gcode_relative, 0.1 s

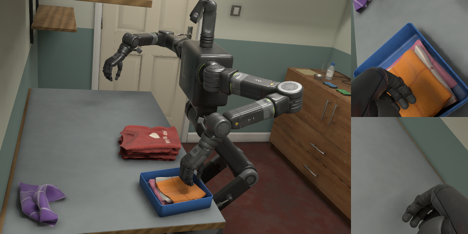R 392 -289 139, 0 0 -100, 86 50 1, 20, tips 15 29 125, 21 64 125, 4 64 125, -13 65 121, -27 66 109. L 173 546 60, -24 -4 -97, -96 -17 24, 25, tips 15 -27 124, 21 -67 125, 4 -66 125, -12 -67 121, -27 -69 109. Base. Camera 593 1613 784, -26 -88 -40, -96 23 13

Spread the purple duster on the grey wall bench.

T1 G91 G1 X0.0 Y0.0 Z0.0 A0.0 B0.0 C0.0 S20.2
T2 G91 G1 X-2.3 Y-0.3 Z3.9 A0.1 B-0.5 C0.0 S25.0
